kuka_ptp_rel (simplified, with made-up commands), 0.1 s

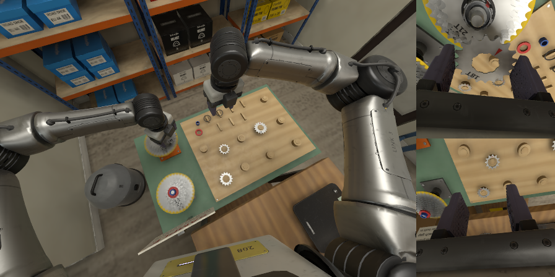R joints 90 32 -79 112 94 -100 66, 460 -100 312, 0 0 -100, 24 -97 0, 52. L joints 92 34 -104 114 86 -77 -47, 454 111 180, 0 0 -100, 81 -59 0, 74. Torso joints 392. Base. Camera 215 -11 687, 35 -7 -93, -19 -98 0

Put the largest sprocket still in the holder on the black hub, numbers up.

L: PTP_REL {A1 -0.38, A2 1.22, A3 -0.22, A4 -0.45, A5 -0.15, A6 0.29, A7 -3.70}
L: GRIP(66.0)
